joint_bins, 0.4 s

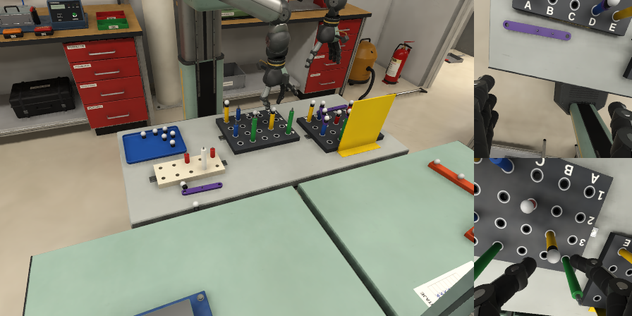R joints 94 9 -113 88 -63 5 68, 518 6 986, 0 8 -100, -20 98 7, 38, tips 0 -29 144, 23 99 132, 0 27 147, -23 99 132. L joints 117 61 -130 125 -70 2 -120, 414 319 1052, 0 0 -100, 0 -100 0, 126, tips 0 76 145, 23 -74 147, 0 -74 147, -23 -74 147. Torso joints 877. Base. Camera 1276 -611 1540, -64 40 -65, 50 87 4

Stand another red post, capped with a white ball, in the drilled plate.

141 168 126 177 126 121 127 77 128 128 128 128 128 128 128 128 128 128 129 127 128 128 128 128 128 128 128 255 128 128 128 128 128 128 128 128 128 128 128 128 127 128 128 128
